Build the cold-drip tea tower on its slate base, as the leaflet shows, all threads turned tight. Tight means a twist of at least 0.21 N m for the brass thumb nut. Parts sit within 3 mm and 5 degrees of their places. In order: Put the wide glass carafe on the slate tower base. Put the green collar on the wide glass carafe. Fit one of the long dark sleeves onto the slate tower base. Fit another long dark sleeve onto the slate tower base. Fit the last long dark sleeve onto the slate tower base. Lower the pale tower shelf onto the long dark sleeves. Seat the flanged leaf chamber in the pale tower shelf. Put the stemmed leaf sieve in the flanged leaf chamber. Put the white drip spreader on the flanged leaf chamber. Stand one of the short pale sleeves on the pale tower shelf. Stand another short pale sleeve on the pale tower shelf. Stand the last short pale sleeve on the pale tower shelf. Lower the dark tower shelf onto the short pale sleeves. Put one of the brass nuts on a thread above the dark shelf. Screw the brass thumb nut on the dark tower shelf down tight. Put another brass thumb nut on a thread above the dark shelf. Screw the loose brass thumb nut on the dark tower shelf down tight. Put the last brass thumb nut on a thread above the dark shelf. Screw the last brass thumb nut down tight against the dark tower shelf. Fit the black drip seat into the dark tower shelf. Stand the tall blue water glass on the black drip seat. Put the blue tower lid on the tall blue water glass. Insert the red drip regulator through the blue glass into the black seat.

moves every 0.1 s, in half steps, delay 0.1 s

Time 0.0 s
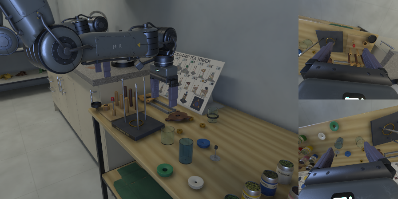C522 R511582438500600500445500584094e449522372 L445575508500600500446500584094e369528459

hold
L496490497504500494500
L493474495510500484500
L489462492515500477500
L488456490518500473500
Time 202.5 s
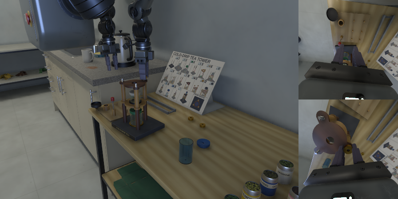C522 R493580504501600500547499588027e522457461 L450581548508598485588500547029e391485601

R500500500501610502500
R500500500501610502500e521524488
R500500500500610500500
R500500500500610500500
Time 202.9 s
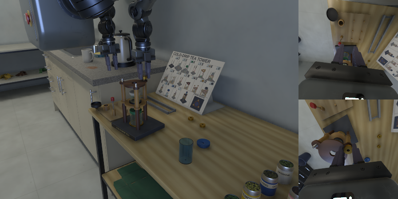C522 R493580504500600500597500524027e527463458 L450581548508598485588500547029e391486601

R500500500500608500500e518524491
R500500500500610500500
R502500499500610500500
R502500499500610500500e517524489
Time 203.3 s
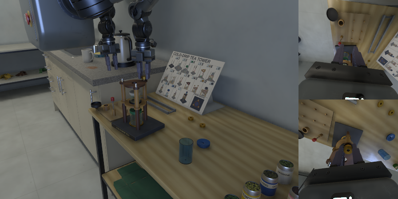C522 R493580504501600500588499453027e530467457 L450581548508598485588500547029e391486601

R502500499502610499500
R502500499502610499500e512522492
R502500499501610502500
R502500499501610502500
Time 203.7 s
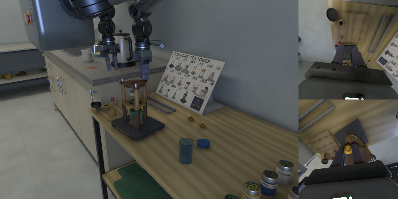C522 R493580504501600500514500401027e533474455 L450581548508598485588500547029e391486601

R502500499500610500500e509522496
R502500499500610500500
R502500499500608500500
R502500499500608500500e508524494
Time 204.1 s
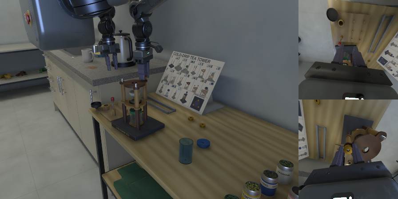C522 R493580504500600500436501424027e535480453 L450581548508598485588500547029e391485601

R502500499500610500500e502512499
R502500499500610500500e498492501
R502500499500608500500
R501498497500594500500e505510496
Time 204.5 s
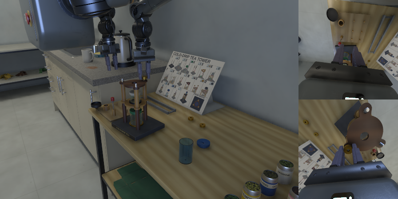C522 R493580504500600500401500486027e536481453 L450581548508598485588500547029e391486601

R501498497500576500510
R501498497500544500507
R502498499500516500500
hold
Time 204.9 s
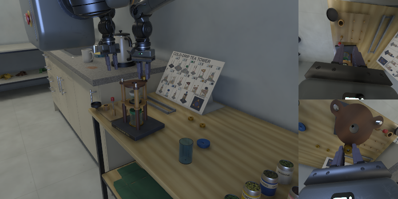C522 R493581504501600500409500541027e536484453 L450581548508598485588500547029e391486601

hold
R498500501
hold
hold
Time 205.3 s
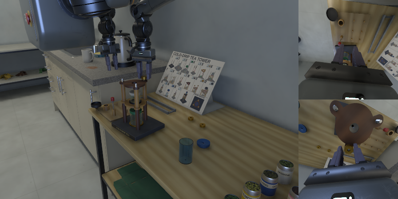C522 R493580504501600500409501542034e536484452 L450581548508598485588500547029e391486601

hold
R500500500500454500500
R500500500500406500500e495474503
R499500498500390500500
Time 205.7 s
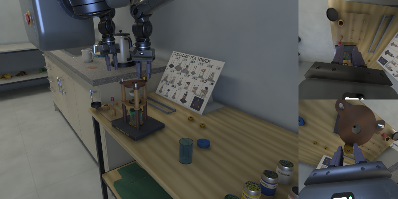C522 R493580504501600500402500519034e536483453 L450581548508598485588500547029e391486601

R500500500500390500500
R500500500500392500500e490476507
R500498500499392498500
R500500500499390498500
